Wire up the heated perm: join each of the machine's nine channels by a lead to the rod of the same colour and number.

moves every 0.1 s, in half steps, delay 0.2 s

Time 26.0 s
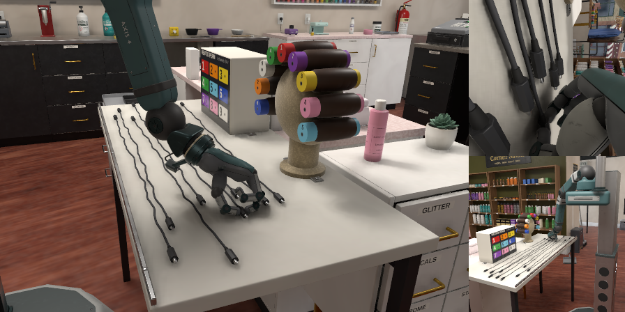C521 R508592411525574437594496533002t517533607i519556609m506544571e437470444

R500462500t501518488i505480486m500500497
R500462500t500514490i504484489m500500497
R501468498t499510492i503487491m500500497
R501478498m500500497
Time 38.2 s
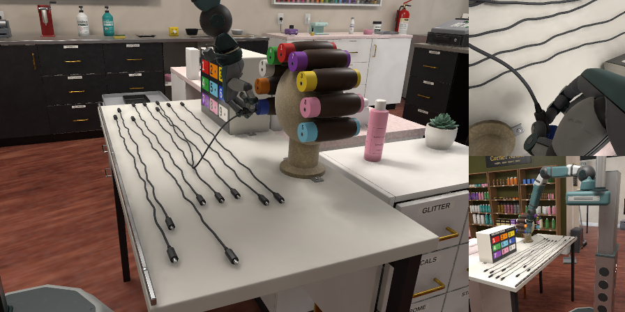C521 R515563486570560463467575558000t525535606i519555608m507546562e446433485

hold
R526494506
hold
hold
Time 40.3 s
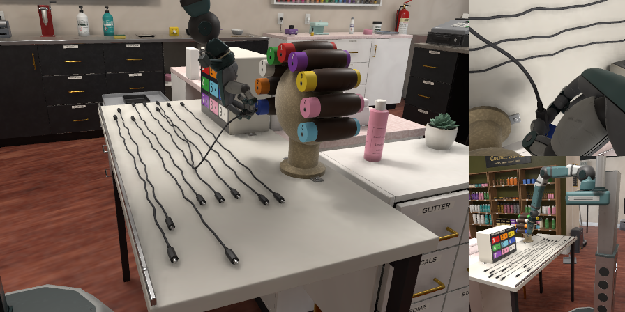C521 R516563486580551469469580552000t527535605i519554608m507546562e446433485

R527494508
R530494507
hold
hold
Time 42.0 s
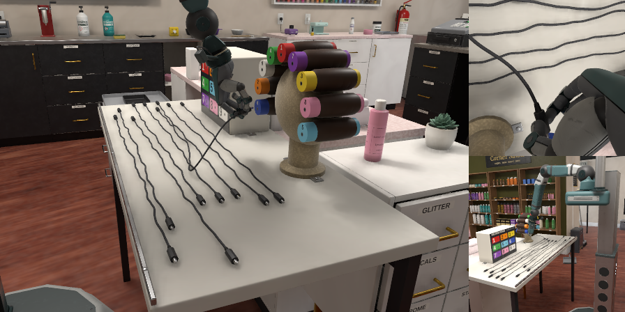C521 R512562484579553468467579551000t525535606i519555609m507546561e446430484

hold
hold
hold
Rt499510494m500499501
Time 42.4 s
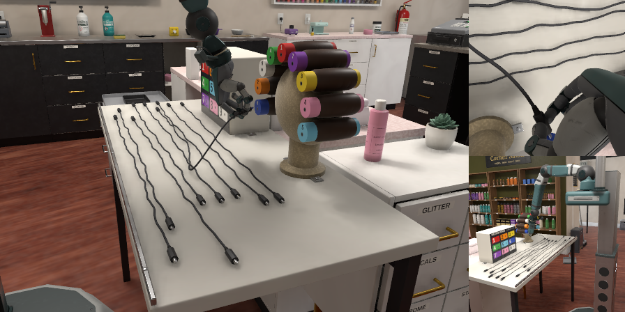C521 R512562484579553468467579551001t523534606i519555609m507546561e446430484

hold
hold
hold
hold
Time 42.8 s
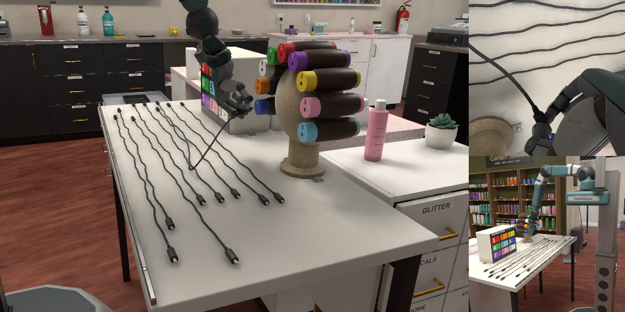C521 R512562484579553468467579551001t523534606i519555609m507545562e446430484

R491500496500502500500
R482500492
R470500488
R467498487500502500500
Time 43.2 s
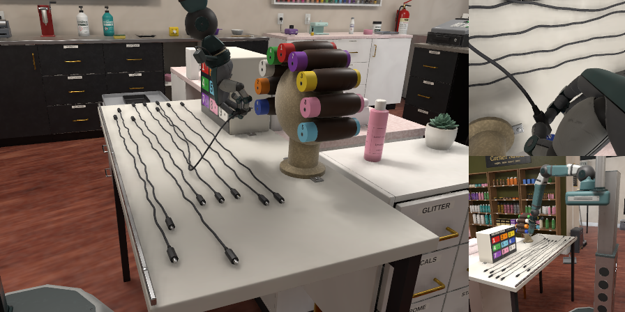C521 R510562483578553468467579552001t523534606i519555609m507545562e445429484

R468500487t499510494i503488493
R478500490
R487500494
hold
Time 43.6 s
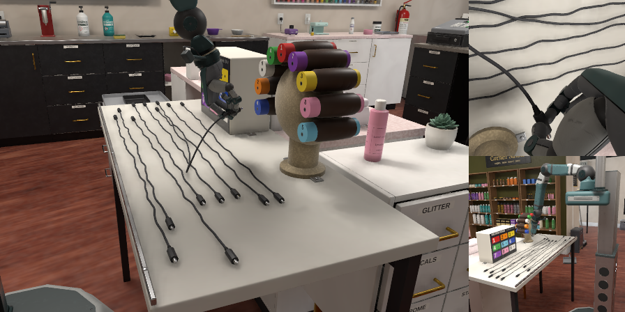C521 R504562481578553467468579552001t524534606i519555609m507545562e445427483

hold
hold
R502502492503508499500
R502504481505514498500
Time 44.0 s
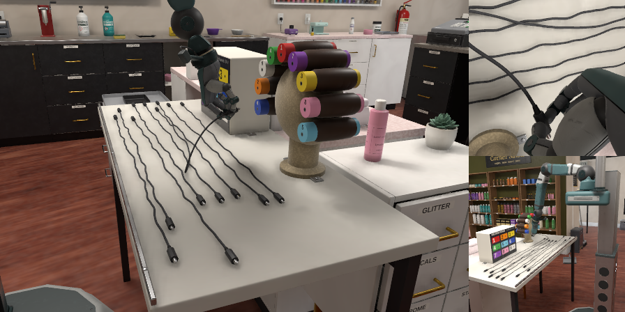C521 R503562481578553467468579552001t524534606i519555609m507545562e445426483

R503508470509522495500
R504510462511528494500
R505510456514534493500
R506510454514536493500
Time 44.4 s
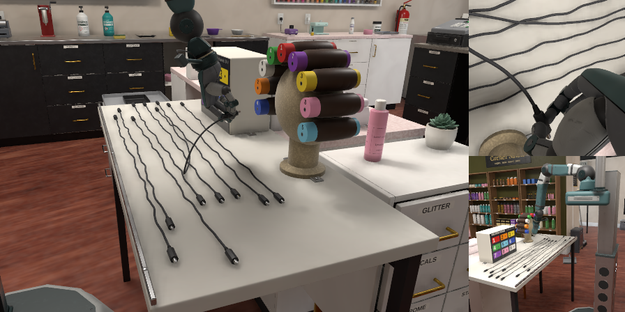C521 R504563475574553459478577560001t524534606i519555609m507545562e446428480

R505512452514536493500
R505512452514536493500
R505510452515536492500t500510494i502489493
R505510452515536492500
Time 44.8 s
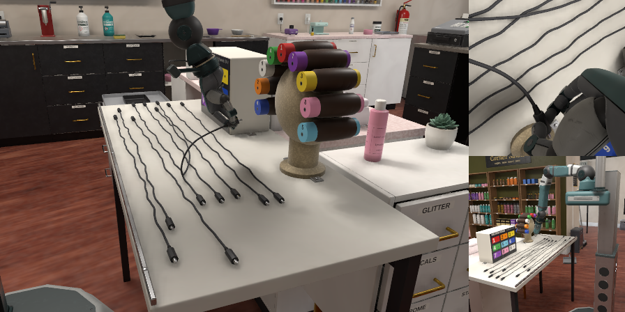C521 R505566464563555445501570572001t524534606i519555609m507545562e446431474

R504510453515536492500
R505510452515536492500i499486491
R505512452516536490500
R505512452516536490500
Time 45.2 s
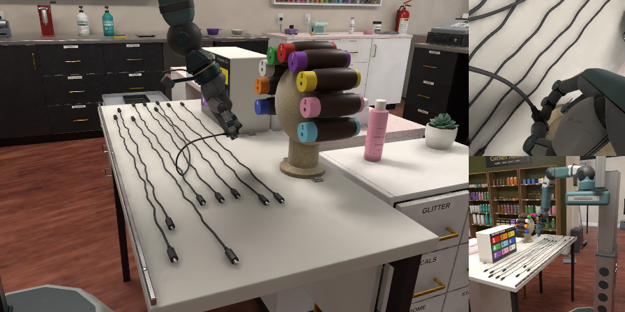C521 R505568453552558437524560576001t525534606i521555609m507545562e447434468

R505512452516534490500i501488492
R505510452516534490500
R505510452518534491500i502489493
R505510452518534491500
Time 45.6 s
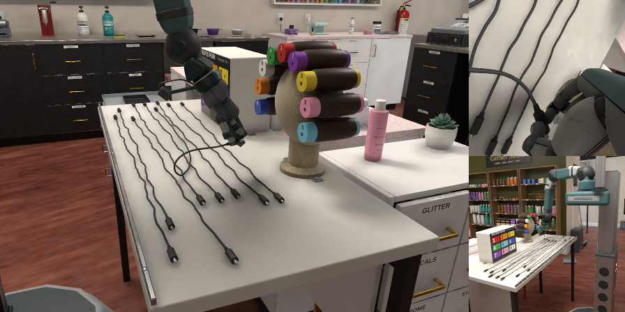C521 R505571444540563433547549574001t526534606i519554608m507545562e446438462

R506510450517534488500
R503512451517534488500
R503512451517534488500
R503510451517534488500
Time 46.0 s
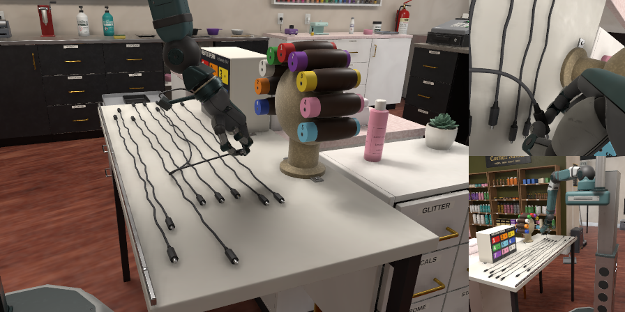C521 R506573435530568433565537566001t526534606i519554608m507545562e445441456

R503512451518532486500
R505512452518532486500
R505512452518532486500
R504510449519532487500
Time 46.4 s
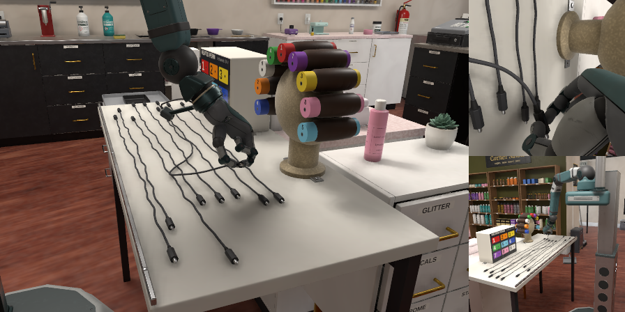C521 R506576425521574436582522553001t526534606i519554608m507545562e444446450

R504512449519532487500
R503516451518532484500
R503528455516528485500
R502542463512522488500
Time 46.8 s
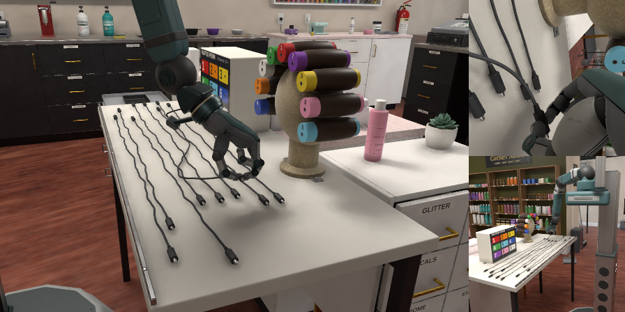C521 R507579415515580442594507534001t526534606i519554608m507545562e441451444

R501552478508512493500
R499554493t499513493i503487493
R500546500t499515491i503485490
R499530502500500500500t499510494i502490494
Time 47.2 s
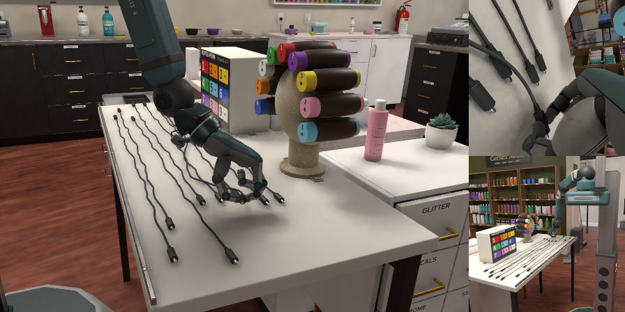C521 R507589410513583446597500524001t526534606i519554608m507545562e438463442

R499514502t499504498i501497498
Rt499499500i499501500
Rt500496500i499503499
R500506500t500494500i499504499
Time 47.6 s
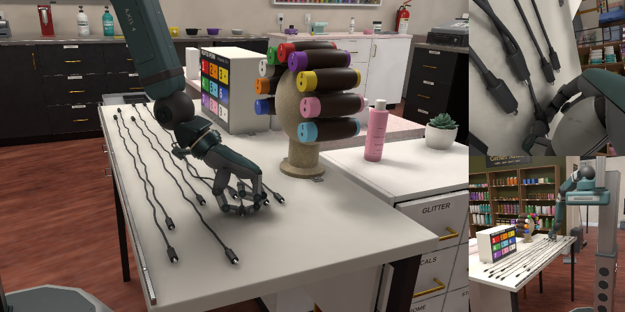C521 R507592410513583446597500524002t525534605i519556609m507545562e437467443

Rt497489502i499512498m500499505
Rt495487504m500499506
Rt494489503i499507500m500500506
Rt493493501i500501500m500500506
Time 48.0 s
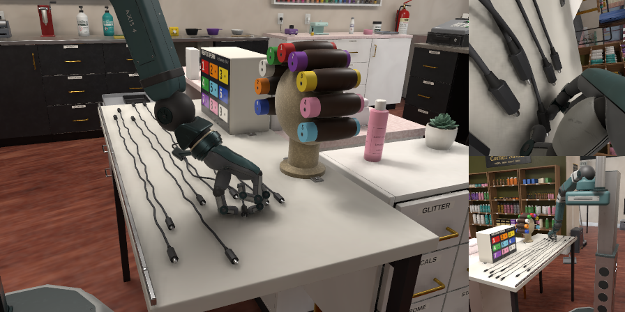C521 R507593410513583446597500524015t522525606i518566607m507544566e437468443

R500496500t494496500m500500506
R500486500t495499500i500499500
R500474500t500505499
R499470502t503508500
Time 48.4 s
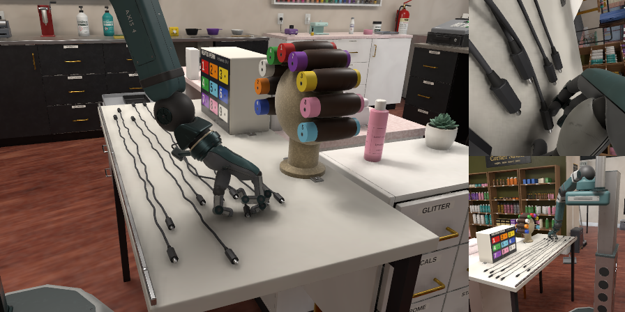C521 R507592410513583446597500524022t514519607i517567607m507544573e437466443

R500480500t503507499
R500492500t502504500
hold
hold
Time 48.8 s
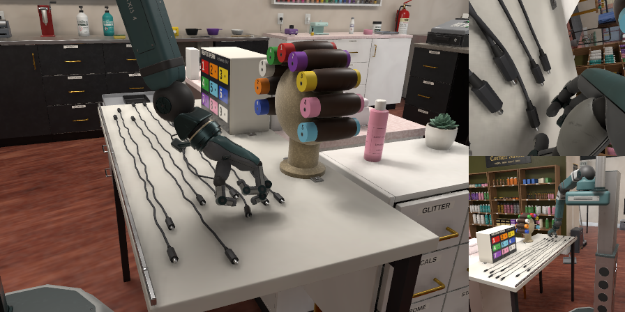C521 R507588410513583446597500524014t517527606i517567607m507544574e439462442

R500496500497498496500
R500492500494496493500
R500490500493496492500
R500492500494498493500
R500494500
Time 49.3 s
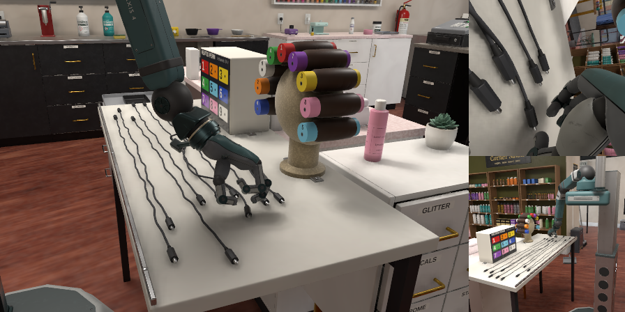C521 R507587410516581444597498526014t517527606i517567607m507544574e439461442

hold
hold
hold
R503508504504502502500
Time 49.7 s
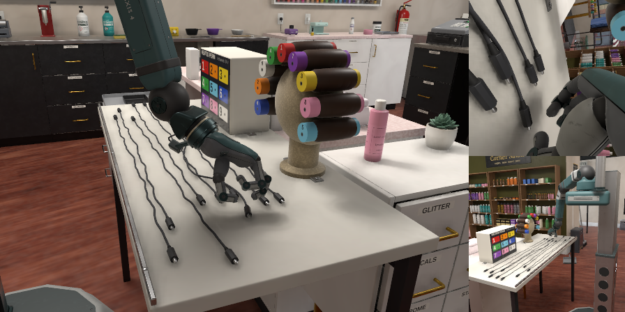C521 R507585410519580443596496526014t517527606i517567607m507544574e439461442

R508514506510504502500
R510526507512506503500
R511536505510506502500
R505536504506504501500
R503524504
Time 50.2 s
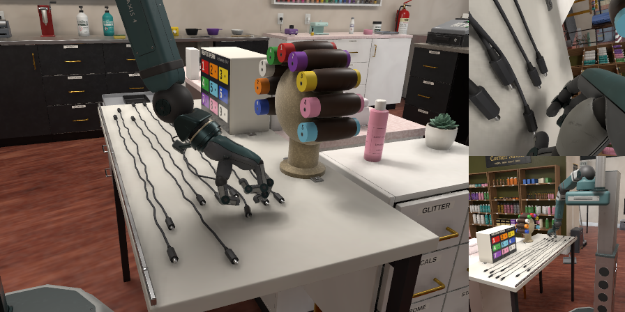C521 R509591411515584448597497522014t517527606i517567607m507544574e438466443

R501512503
Rt501503500i500495500
hold
hold
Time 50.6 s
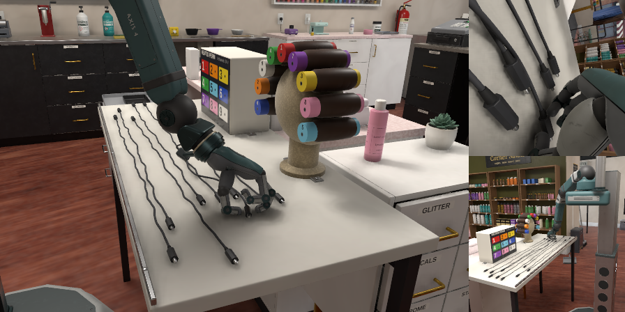C521 R509593411515584448598496522013t516527606i517566607m507544574e437470444

Rt502503501i501495501
hold
Rt501503500i500495500
Rt501503500i500495500
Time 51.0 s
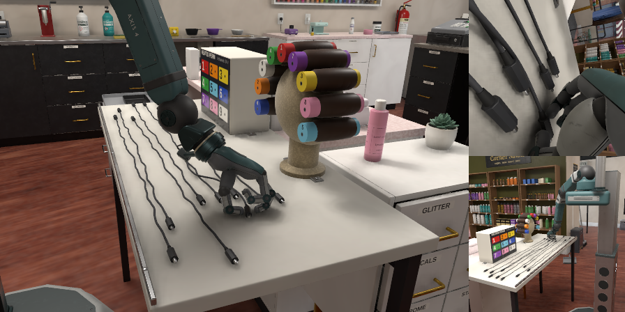C521 R510593411515584448598496522008t517530606i518562608m507544574e437470444

Rt501503500i501495500
Rt501503500i501495500
Ri500498500
Rt501507496i501492495m500500499
